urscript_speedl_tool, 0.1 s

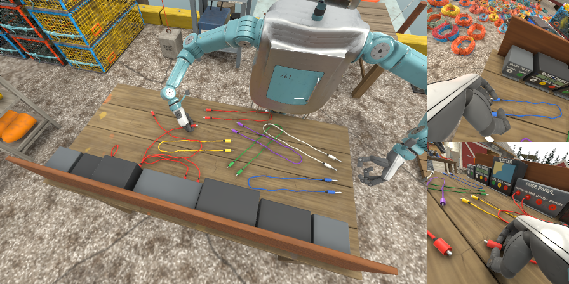R -134 856 610, 45 89 5, 11 -1 -99, 3, tips 18 32 106, 19 57 108, 6 44 74. L 526 691 278, -79 56 23, -16 -56 81, 14, tips 17 -26 106, 17 -68 108, 7 -43 74. Base. Camera 1672, -2 86 51, 100 3 0

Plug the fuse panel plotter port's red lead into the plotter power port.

speedl(in_tool([0.000, 0.000, 0.000, 0.00, 0.00, 0.00]), a=5) # right
rq_move(255) # right
set_thumb([0.002, 0.031, -0.025]) # right
set_index([-0.004, -0.035, -0.027]) # right
set_middle([0.000, 0.000, 0.000]) # right
speedl(in_tool([0.000, 0.000, 0.000, 0.00, 0.00, 0.00]), a=5) # left
rq_move(216) # left
set_thumb([0.000, 0.000, 0.000]) # left
set_index([0.000, 0.000, 0.000]) # left
set_middle([0.000, 0.000, 0.000]) # left
set_base([0.000, 0.000, 0.00])
